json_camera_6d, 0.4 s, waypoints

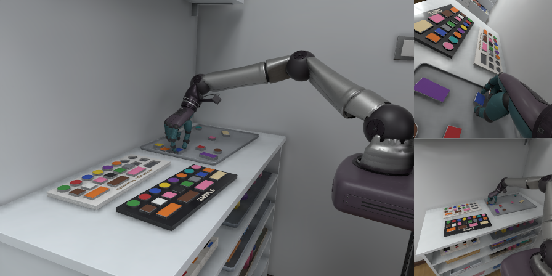R -95 30 1136, -5 96 27, -66 17 -73, 19, tips 15 23 125, 15 71 126, 7 43 74, -10 40 66, -22 39 60. Base. Camera 362, 5 -96 -27
{"arm": {"position": [-0.095, 0.030, 1.136], "rotation": [0.752, 0.209, -0.625, -0.658, 0.169, -0.734], "gripper": 0.019, "thumb": [0.015, 0.023, 0.125], "index": [0.015, 0.071, 0.126], "middle": [0.007, 0.043, 0.074], "ring": [-0.010, 0.040, 0.066], "little": [-0.022, 0.039, 0.060]}, "base": [0.000, 0.000, 0.000]}

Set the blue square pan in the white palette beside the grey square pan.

{"arm": {"position": [-0.096, 0.026, 1.135], "rotation": [0.752, 0.209, -0.625, -0.658, 0.170, -0.734], "gripper": 0.022, "thumb": [0.015, 0.021, 0.124], "index": [0.015, 0.073, 0.125], "middle": [0.007, 0.043, 0.074], "ring": [-0.010, 0.040, 0.066], "little": [-0.021, 0.039, 0.060]}, "base": [0.000, 0.000, 0.000]}
